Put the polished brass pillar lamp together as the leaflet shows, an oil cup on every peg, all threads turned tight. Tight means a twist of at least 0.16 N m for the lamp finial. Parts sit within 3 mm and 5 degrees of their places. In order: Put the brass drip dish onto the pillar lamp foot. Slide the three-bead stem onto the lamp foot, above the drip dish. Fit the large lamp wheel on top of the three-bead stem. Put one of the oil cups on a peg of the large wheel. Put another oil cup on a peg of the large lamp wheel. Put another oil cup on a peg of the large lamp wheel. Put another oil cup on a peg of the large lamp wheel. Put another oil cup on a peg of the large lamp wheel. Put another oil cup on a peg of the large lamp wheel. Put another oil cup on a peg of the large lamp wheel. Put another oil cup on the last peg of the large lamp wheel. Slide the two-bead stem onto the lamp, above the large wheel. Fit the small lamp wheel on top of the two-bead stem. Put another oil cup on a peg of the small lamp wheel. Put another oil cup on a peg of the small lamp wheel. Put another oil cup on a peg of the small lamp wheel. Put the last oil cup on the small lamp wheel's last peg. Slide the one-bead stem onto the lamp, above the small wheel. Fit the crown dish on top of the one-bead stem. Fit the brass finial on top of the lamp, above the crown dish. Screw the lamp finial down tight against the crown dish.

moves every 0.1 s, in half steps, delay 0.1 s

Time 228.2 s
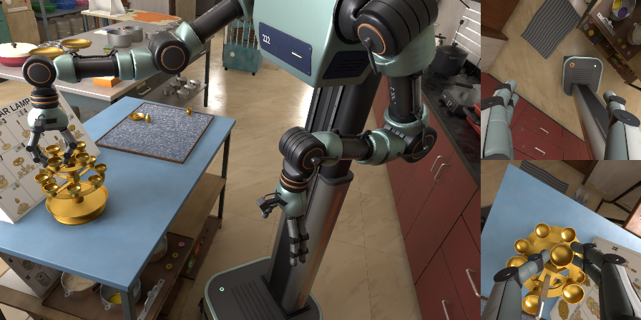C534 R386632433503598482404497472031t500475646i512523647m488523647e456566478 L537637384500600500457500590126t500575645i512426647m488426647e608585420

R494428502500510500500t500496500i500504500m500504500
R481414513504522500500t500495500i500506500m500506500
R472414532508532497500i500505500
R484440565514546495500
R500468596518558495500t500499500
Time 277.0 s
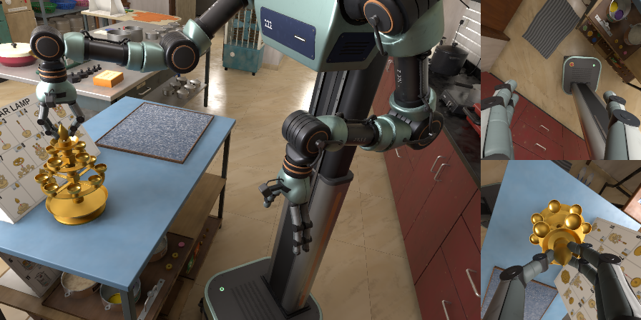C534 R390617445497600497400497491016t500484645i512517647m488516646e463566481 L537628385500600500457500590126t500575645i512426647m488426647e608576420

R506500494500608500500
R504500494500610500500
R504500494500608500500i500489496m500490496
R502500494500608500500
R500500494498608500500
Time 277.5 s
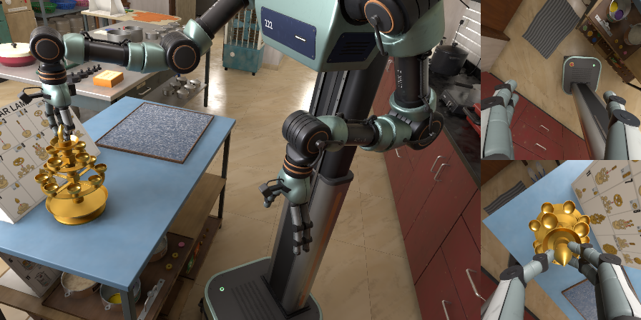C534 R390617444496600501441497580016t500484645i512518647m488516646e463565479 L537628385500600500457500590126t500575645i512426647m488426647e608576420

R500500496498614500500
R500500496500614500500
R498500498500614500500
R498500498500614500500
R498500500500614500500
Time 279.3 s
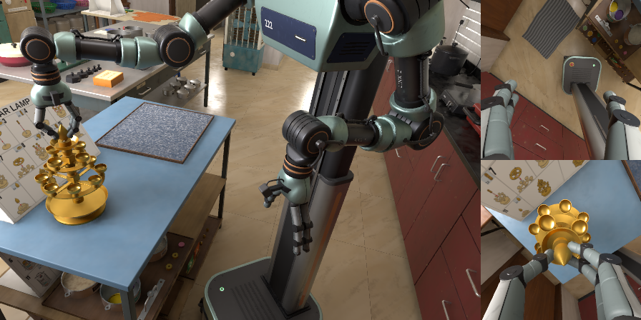C534 R389617444501600504575497566018t500483646i512519647m488516646e459561477 L537628384500600500457500590126t500575645i512426647m488426647e608576420

R502502500498448500500t500497500i500503500m500503500
R504500500498410500500m500503500
R504498502500394500500m500502500
R504496502500390500500
R504498502498388500500
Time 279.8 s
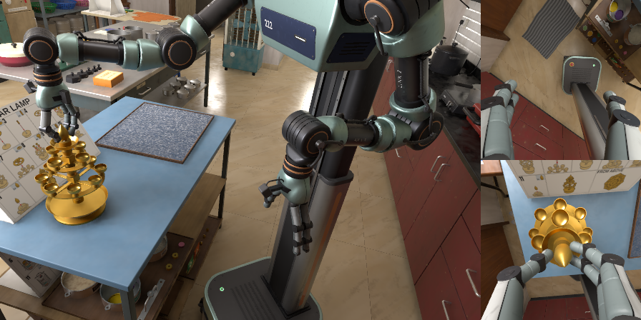C534 R389618443499600503506497600024t500480646i512522647m488520646e461563478 L537628384500600500457500590126t500575645i512426647m488426647e608576420

R504498502498390500500
R504498504500388500500
R504496502500388500500
R504498502500388500500
R502498502500388498500
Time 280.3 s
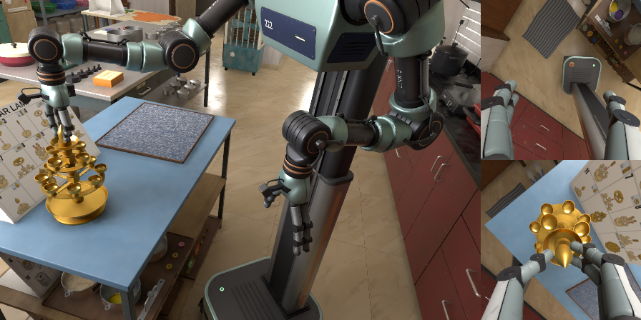C534 R390618444497600500416498554024t500480646i512522647m488520647e463565479 L537628384500600500457500590126t500575645i512426647m488426647e608576420

R502498504500390498500m500499499
R502498504500390500500
R502498502500390500500
R502498502500390500500
R500498502500388500500
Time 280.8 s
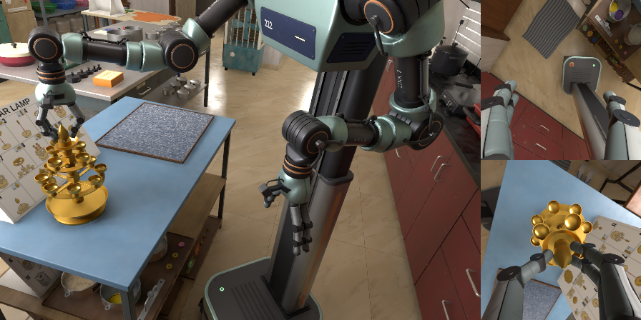C534 R390618444499600498417498445024t500480646i512522647m488520646e462565480 L537628384500600500457500590126t500575645i512426647m488426647e608576420

R500498502502390500500
R500498502502390500500
R500498502500390500500
R500496502500390500500
R500496502500390500500t500500499
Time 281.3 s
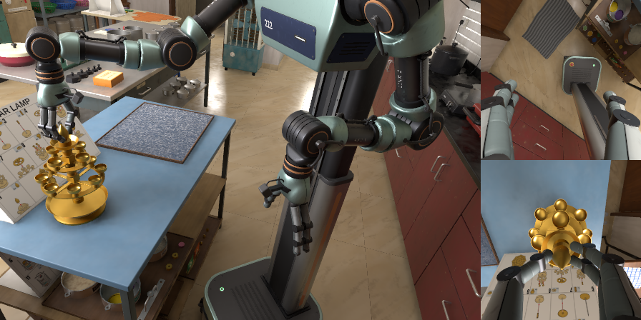C534 R389618445501600499497499400024t500479646i512522647m488519646e460563480 L537628384500600500457500590126t500575645i512426647m488426647e608576420

R500498500500390500500
R500500500500388502500
R500498498500388502500
R502498498500390502500
R502498498500390502500t500499500i500500499m500501500
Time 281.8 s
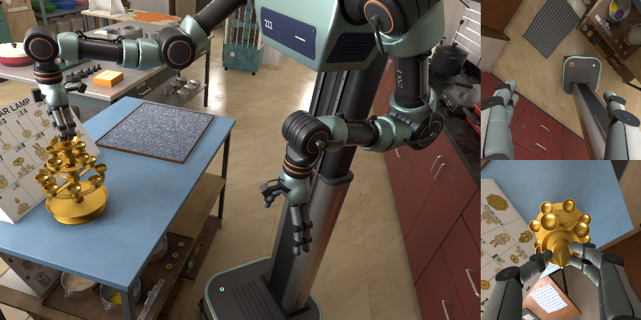C534 R389618444500600500585500448024t500479645i512522647m488519646e460563479 L537628384500600500457500590126t500575645i512426647m488426647e608576420

R502498500500408500500m500501501
R502496500500428500500
R502498500500440500500t500499501
R502498500500444500500i500499500
R502496500500464502500
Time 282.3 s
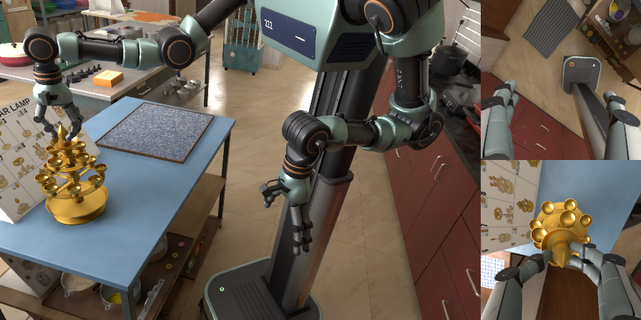C534 R389618444500600500599500515026t500478646i512522646m488521647e460562479 L537628384500600500457500590126t500575645i512426647m488426647e608576420

R502498500500486502500
hold
hold
R502498502498502500500t500503500i500498500m500498500
R502498502498504500500t500506500i500495500m500495500
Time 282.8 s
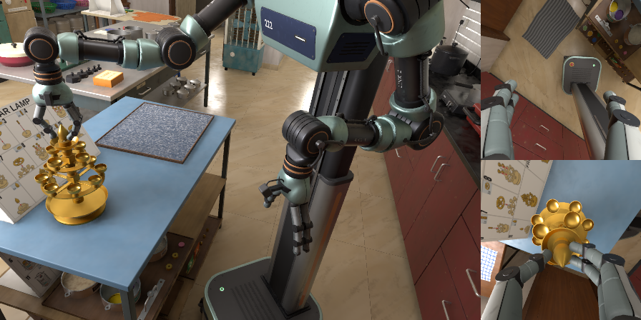C534 R389618444500600500598500521025t500478646i512521647m488520647e460563479 L537628384500600500457500590126t500575645i512426647m488426647e608576420

R502498502500506500500m500495500
R502498502500506500500t500506500i500499500m500495500
R502498500500506500500t500503499i500498499m500498499
R502498502500514500500t500508497i500494498m500495498
R502498502500552500500t500512495i500490497m500492497
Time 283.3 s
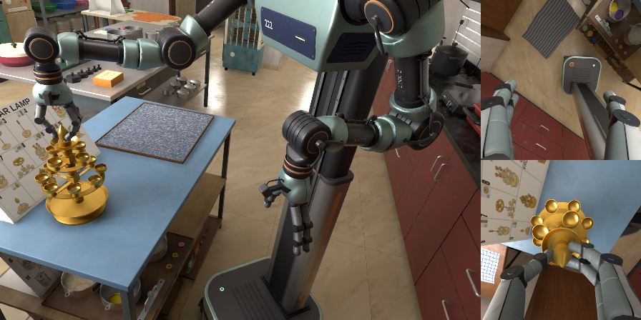C534 R388618444500600500599500513018t500483646i512519647m488516647e460563479 L537629384500600500457500590126t500575645i512426647m488426647e608576420

R502498504500590500500t500513494i500489496m500491497
R504496504500606500500t500514494i500488496m500491497
R504496504500608500500
R506498504500610500500
R506496504500610500500
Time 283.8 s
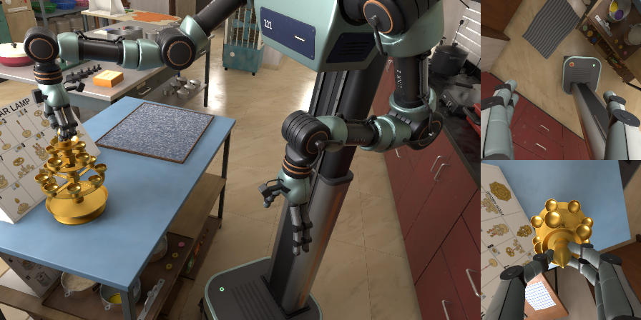C534 R388618445500600500568500427016t500483645i512518646m488515646e461563479 L537628384500600500457500590126t500575645i512426647m488426647e608576420

R508496501500610500500
R508496501500610500500
R508496499500610500500
R508496499500610500500
R508496497500610500500
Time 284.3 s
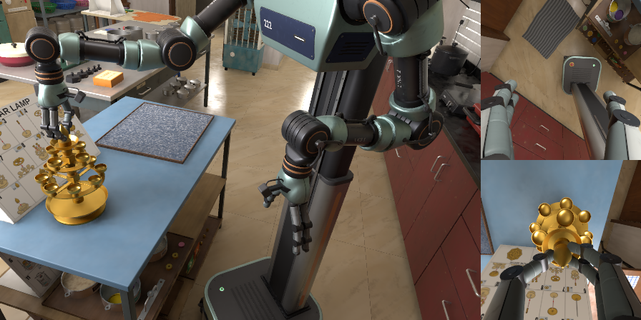C534 R389618445500600501460500408016t500484645i512518646m488515646e461564479 L537628384500600500457500590126t500575645i512426647m488426647e608576420

R508496497498610500500
R508496497498610500500
R508496495500610500500
R506496494500610500500
R506496494500612500500
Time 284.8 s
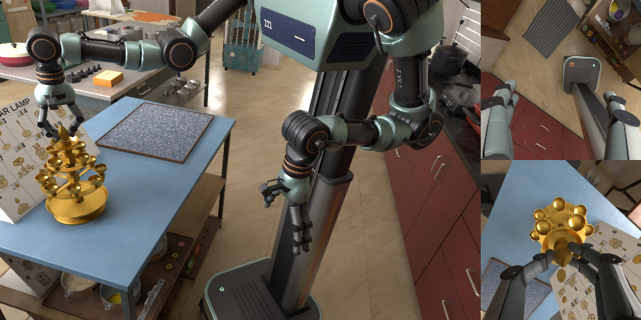C534 R390618445500600501401500490016t500484645i512518646m488516646e461564479 L537628385500600500457500590126t500575645i512426647m488426647e608576420

R504496494498608500500
R504496494498608500500
R502496494500610500500
R502496494500612500500
R502496496500608500500
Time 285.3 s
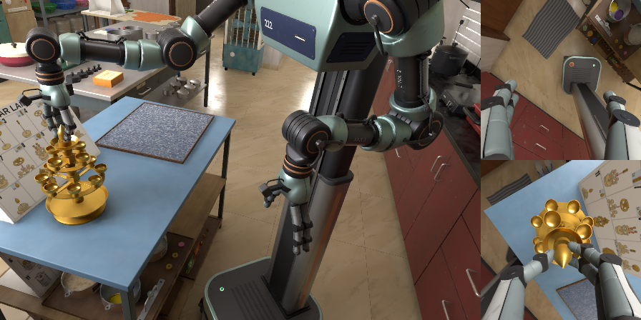C534 R390618444500600500433500574016t500484645i512518647m488516646e461563479 L537628385500600500457500590126t500575645i512426647m488426647e608576420

R500496496500610500500
R500496496500610502500
R500496498500612502500
R500496498498608500500
R498496500500608500500
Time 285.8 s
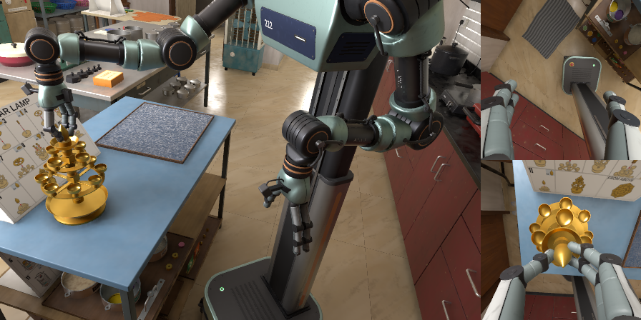C534 R389618444500600500531500595016t500484645i512518647m488516646e461563479 L537628384500600500457500590126t500575645i512426647m488426647e608576420

R500496500500608500500
R500496500500580502500
R502496502500534502500
hold
R502496500500500500500
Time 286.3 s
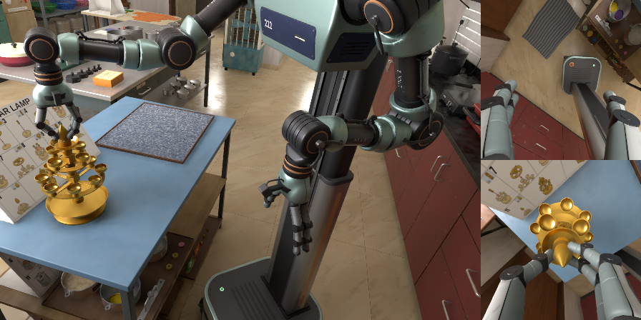C534 R389618444500600500577500564016t500484645i512518647m488515646e461563479 L537628384500600500457500590126t500575645i512426647m488426647e608576420

hold
Rt500511495i500489496m500492497
R502496500500498500500t500505498i500495499m500496499
R502496500500496500500t500499500i500501500m500501500
R502496500500494500500t500498500i500502500m500502500
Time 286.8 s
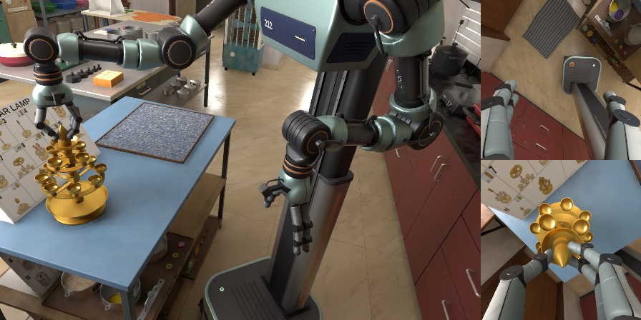C534 R389618444500600500576500565018t500483645i512519647m488516647e460562479 L537628384500600500457500590126t500575645i512426647m488426647e608576420

R502498502500492500500t500497500i500503500m500503500
R504498502500462500500t500497500i500503500m500503500
R504498502500418500500
R504498500500396500500i500500499
R504498500500390500500t500499500i500499500m500501500
